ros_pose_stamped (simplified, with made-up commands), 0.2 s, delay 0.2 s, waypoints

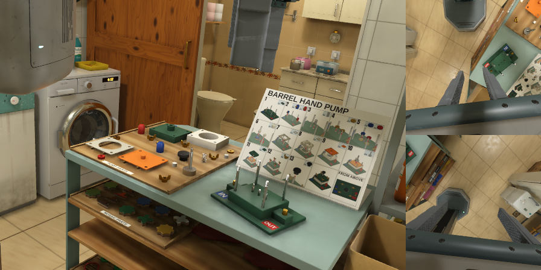R 435 -292 496, 0 0 -100, 0 -100 0, 128. L 505 89 429, 0 0 -100, -11 99 0, 48. Camera 411 -687 530, -1 95 -32, 99 5 11
right_pose: {position: {x: 0.4353, y: -0.2925, z: 0.4955}, orientation: {x: -1.000, y: 0.000, z: 0.001, w: 0.002}}
right_gripper: {position: 0.1280}
left_pose: {position: {x: 0.5053, y: 0.0889, z: 0.4293}, orientation: {x: 0.058, y: -0.998, z: -0.001, w: 0.000}}
left_gripper: {position: 0.0479}

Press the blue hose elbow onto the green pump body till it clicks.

right_pose: {position: {x: 0.4353, y: -0.2903, z: 0.4955}, orientation: {x: -1.000, y: 0.007, z: 0.001, w: 0.001}}
left_pose: {position: {x: 0.4604, y: 0.1869, z: 0.3693}, orientation: {x: 0.237, y: -0.971, z: 0.002, w: -0.001}}
left_gripper: {position: 0.0409}
